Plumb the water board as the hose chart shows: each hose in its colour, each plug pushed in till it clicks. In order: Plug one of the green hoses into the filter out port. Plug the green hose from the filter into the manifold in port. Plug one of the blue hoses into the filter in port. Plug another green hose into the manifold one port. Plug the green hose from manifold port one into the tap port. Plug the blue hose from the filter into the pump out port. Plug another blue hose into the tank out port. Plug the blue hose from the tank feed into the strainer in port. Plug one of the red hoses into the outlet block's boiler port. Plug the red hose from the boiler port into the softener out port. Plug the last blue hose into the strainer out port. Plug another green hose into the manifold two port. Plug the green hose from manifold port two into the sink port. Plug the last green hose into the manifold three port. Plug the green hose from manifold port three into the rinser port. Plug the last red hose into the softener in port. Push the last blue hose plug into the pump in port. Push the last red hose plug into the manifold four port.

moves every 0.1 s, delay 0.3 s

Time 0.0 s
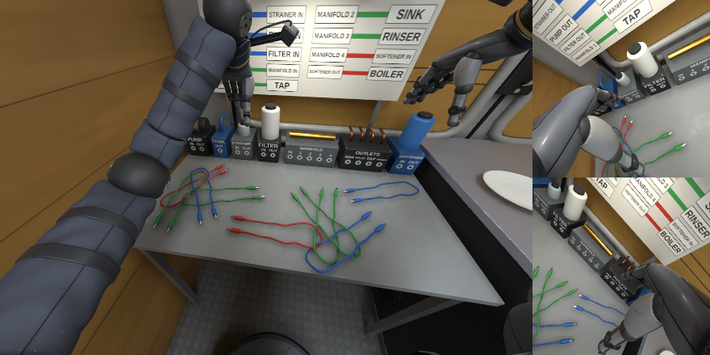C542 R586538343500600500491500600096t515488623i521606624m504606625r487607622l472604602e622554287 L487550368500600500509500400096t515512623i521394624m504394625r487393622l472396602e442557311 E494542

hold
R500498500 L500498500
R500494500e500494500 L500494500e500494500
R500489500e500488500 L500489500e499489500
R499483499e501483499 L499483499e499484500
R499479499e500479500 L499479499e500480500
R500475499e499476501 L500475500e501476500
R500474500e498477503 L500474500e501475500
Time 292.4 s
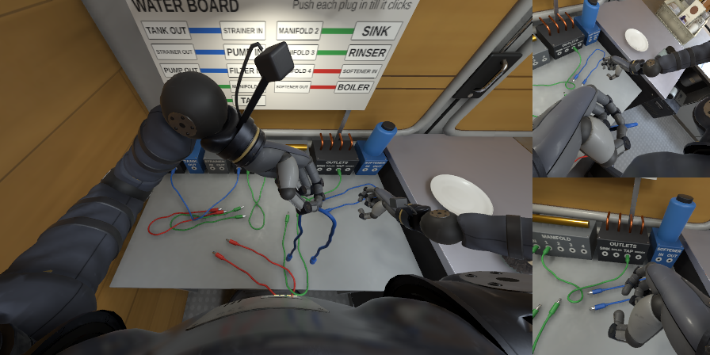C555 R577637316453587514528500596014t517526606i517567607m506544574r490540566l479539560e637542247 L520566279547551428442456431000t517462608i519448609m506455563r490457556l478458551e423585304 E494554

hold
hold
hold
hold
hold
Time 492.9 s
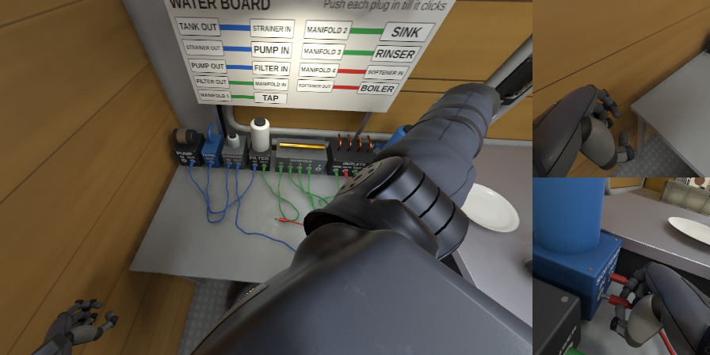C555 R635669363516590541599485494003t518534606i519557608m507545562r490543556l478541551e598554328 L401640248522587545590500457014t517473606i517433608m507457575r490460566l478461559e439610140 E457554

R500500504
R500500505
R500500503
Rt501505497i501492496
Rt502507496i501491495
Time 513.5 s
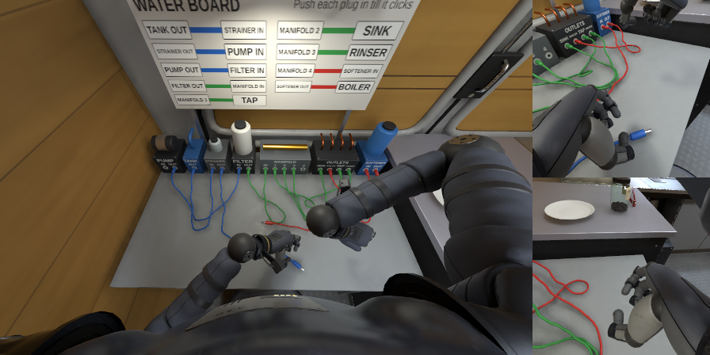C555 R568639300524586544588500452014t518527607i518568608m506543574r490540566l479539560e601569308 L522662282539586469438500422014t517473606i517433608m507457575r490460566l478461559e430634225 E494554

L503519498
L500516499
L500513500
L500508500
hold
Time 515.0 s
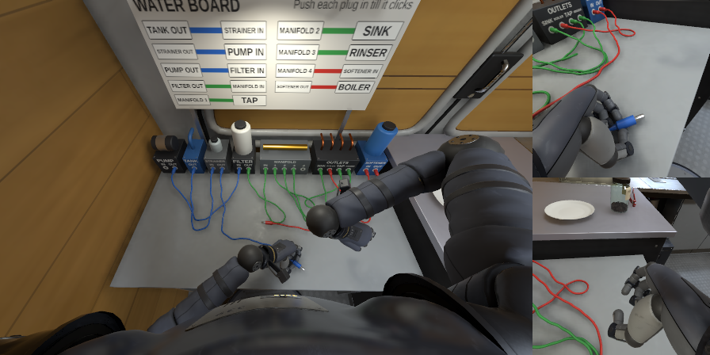C555 R568640300524586544588500452014t518527607i518568608m506543574r490540566l479539560e601569309 L526679280539587469437500422005t518468606i518440608m507457575r490460566l478461559e431634225 E494554

L500499499t501490496i502508495r500500497
L500486499t501489495i502510495m500500497r500500497l501500497
L499471500t501490496m500500497r500500497l500500498
L494461503500498500500t500495498i500506498m500500497r500500497l500500498
L486457505500495500500m500500497r500500497l500500498
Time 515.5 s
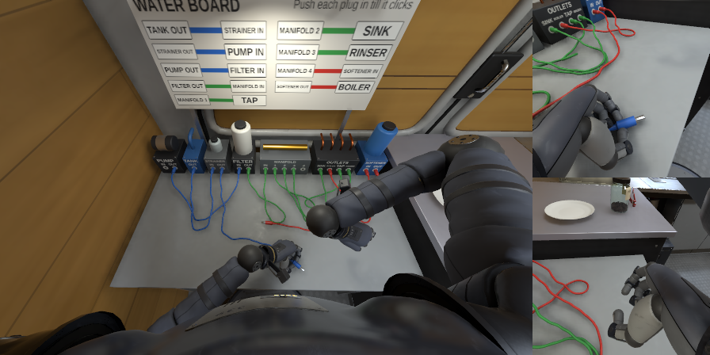C555 R568640300524586544588500452014t518527607i518568608m506543574r490540566l479539560e601569308 L526678279538587469437500422002t518467606i519442607m507457572r490460564l479460557e431634224 E494554

L472460509499491500500t500494497i500506497m500500497r500500497l501499498
L459467513499487500500t501493496i502508495m500500497r500499497l500499498
L450474516500484500500t501491496i502509495m500500497r500499497l500499498
L444479518500482500500t501490495i502510494m500500497l500500498
L442482518500482500500t501489494i501511493m500499498r500499498l500499498
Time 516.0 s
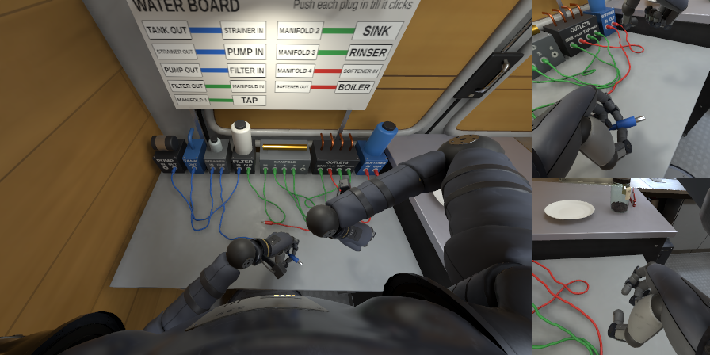C555 R568640300524586544588500452014t518527607i518568608m506543574r490540566l479539560e600569308 L519658282541587472444500417002t517466606i518442608m506456567r490460560l479460554e427633222 E494554

L443483518500482500500t502488494i502513493m500499498
L443482519500481500500m500499499r499499499
L442482519500481500500r499498499
L443482518500481500500t501488494
L443482518500481500500
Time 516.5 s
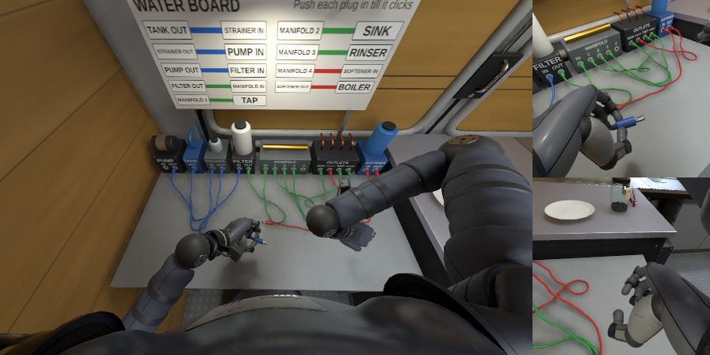C555 R568640300524586544588500452014t518527607i518568608m506543574r490540566l479539560e601569308 L490646292548587487474500403002t517466606i518442608m507456563r490459556l478458551e413627213 E494554

L443483519500481500500e488492494
L443483519500481500500e491493497
L443483519500481501500e491494500
L443485520500481501500
L444492524498478500500
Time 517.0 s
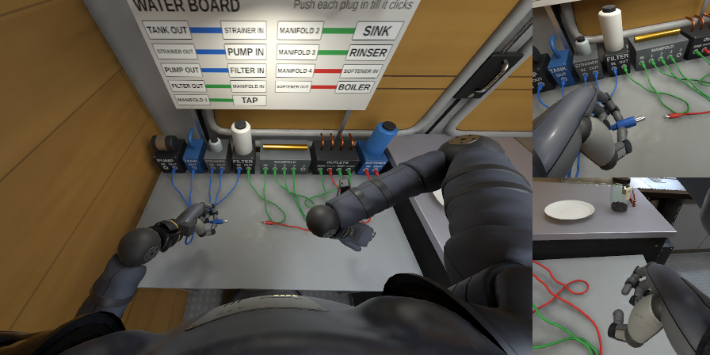C555 R568639300524586544588500452014t518527607i518568608m506543574r490540566l479539560e601569308 L458636303550586505510500401002t518466606i518443608m507455563r490457556l478458551e403621208 E494554

L445501527497475499500
L449513531495473498500
L453523533494471498500
L456527535494470497500
L458529535494470496500
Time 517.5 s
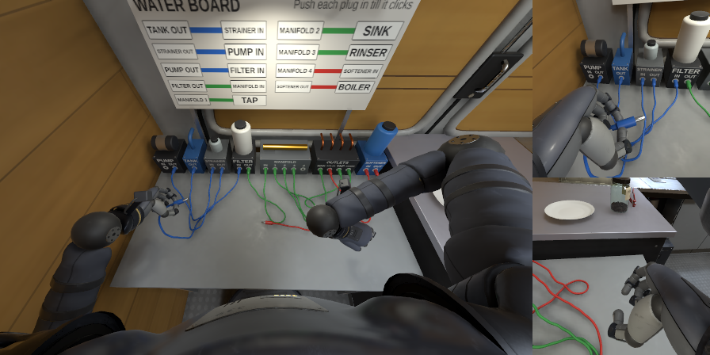C555 R568639300524586544588500452014t518527607i518568608m506543574r490540566l479539560e601569309 L424631318544587524553496415002t518466606i518443608m507455563r490457556l478458551e402622214 E494554

L458530535495470495500
L459531535495471495500
L461530535496472495500
L464529535497474495500
L472527536497479496500
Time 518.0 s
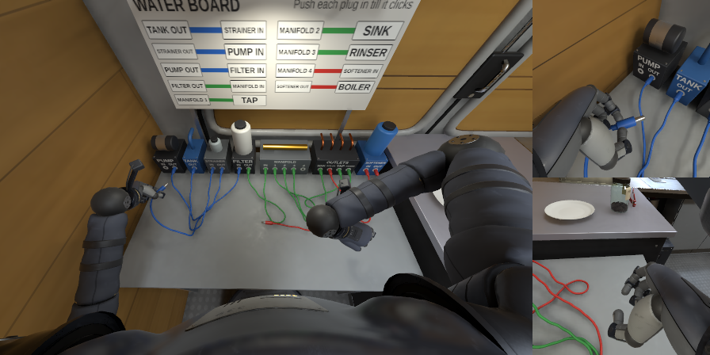C555 R568639300524586544588500452014t518527607i518568608m506543574r490540566l479539560e601569308 L401644336536586535587484453002t518466606i518443608m507455563r490457556l478458551e410628231 E494554

L480525536498485498500e504490543
L489523535499491499500
L494521533498495500500
L499517530
L502513525
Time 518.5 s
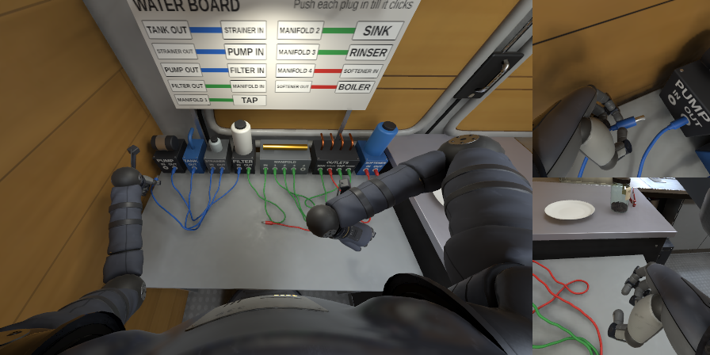C555 R568639300524586544588500452014t518527607i518568608m506543574r490540566l479539560e601569308 L382661357526586544596473495002t518466606i518443608m507455563r490457556l478458551e416625259 E494554

L503508515
L501502505
L500500500500501500500t500490495i502511494
Lt500494497i501507496
L500500500500500500500t500495498i501506497
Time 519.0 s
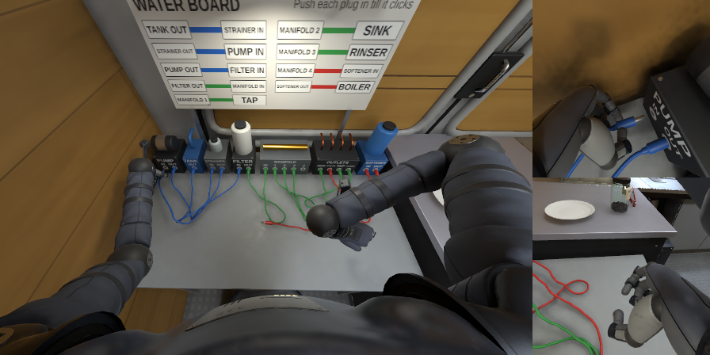C555 R568639300524586544588500452014t518527607i518568608m506543574r490540566l479539560e601569308 L381668369525587543596473498002t518466606i518443608m507455563r490457556l478458551e417620270 E494554

L501500501
L500502505498498500500t500495497
L500503508496497500500
L500502507
L500500506499499500500
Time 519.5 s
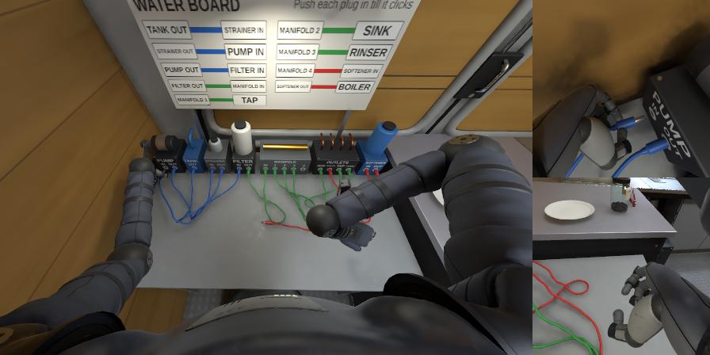C555 R568639300524586544588500452014t518527607i518568608m506543574r490540566l479539560e601569308 L382668369526587543596473498003t517467607i518442608m507455563r490457556l478458551e417620270 E494554

L500499506
L501500505
L500500504
hold
hold
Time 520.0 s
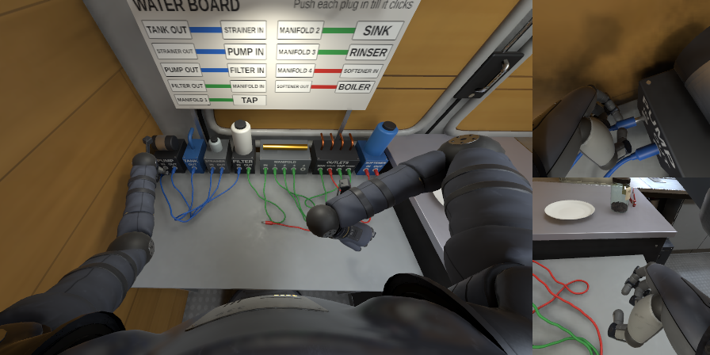C555 R568639300524586544588500452014t518527607i518568608m506543574r490540566l479539560e601569308 L381669373524588540596472502003t517466606i518442608m507455563r490457556l478458551e418616276 E494554

Lt501494497i502508496
L500500500501500501500t501492496i502509495
L500501502506501500500t501491495i502510494
L501501505511502500500t501490495
L501499508508501500500t501489494i502512493
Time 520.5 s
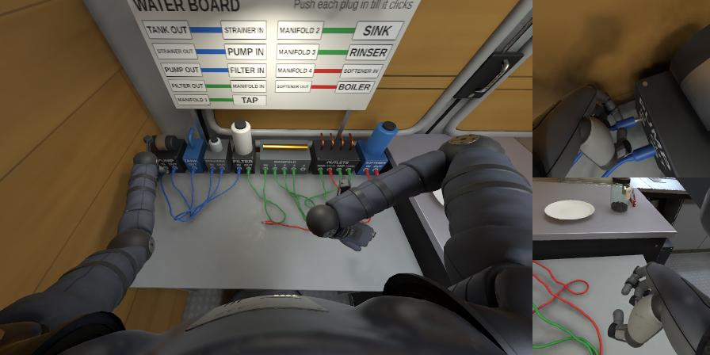C555 R568639300524586544588500452014t518527607i518568608m506543574r490540566l479539560e601569309 L381669374524588540596473502003t517466606i518442608m507455563r490457556l478458551e418615277 E494554

L501498510t501491496i502510495
L501499507t501497499i501504499
L502499502t501501500i500499500
L502499494t501503501i499498500
R500500500 L502499488t501502500
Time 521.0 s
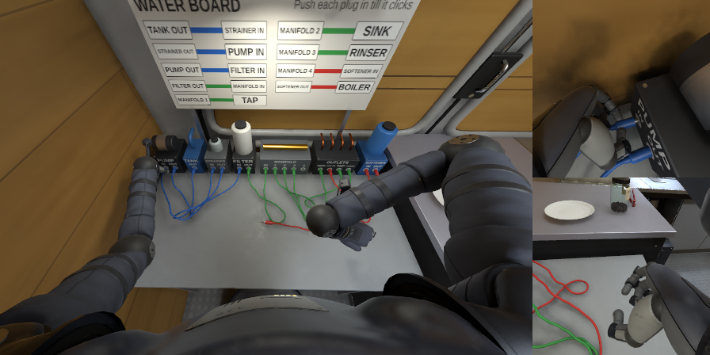C555 R568639300524586544588500452014t518527607i518568608m506543574r490540566l479539560e601569309 L381669376525584549596473498002t516466606i519442608m507455563r490457556l478458551e418617275 E494554

L501500489
L500500495t500499499
R500500500 Lt500499500i500499500m500501502r500501502l500501501
Lt501496501i501505500m500501512r500503510l501503509
Lt501495501
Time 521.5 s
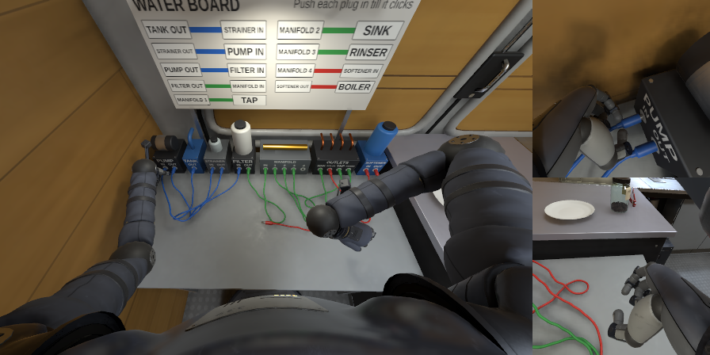C555 R568639300524586544588500452014t518527607i518568608m506543574r490540566l479539560e601569308 L382668373525583549596473498006t517468606i518440608m507455563r490457556l478458551e419620271 E494554

Li500506500r500501507
L500499500t500501499i500502499
Lt501493495i502509494m500500498r500500499l500499499
Lt502484489i504516488m500500497r500500497l500500497
Lt503477485i505522483m500500497l501500497
